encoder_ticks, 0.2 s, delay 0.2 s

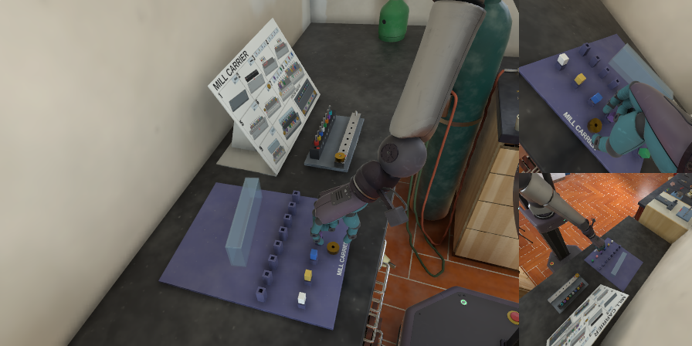R joints 22 47 45 127 42 -29 -65, 455 155 52, 0 0 -100, 92 38 0, 24, tips 15 19 124, 15 74 125, 6 44 74, -10 40 66, -21 39 60. Torso joints 748. Base. Camera 339 593 673, 38 -63 -68, -90 -41 -13
2294,2586,2562,3488,2526,1714,1305,24,15,19,124,15,74,125,6,44,74,-10,40,66,-21,39,60,748,0,0,2048

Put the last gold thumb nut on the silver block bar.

2292,2655,2548,3476,2467,1670,1326,24,15,19,124,15,73,126,6,44,74,-10,40,65,-21,39,60,748,0,0,2048
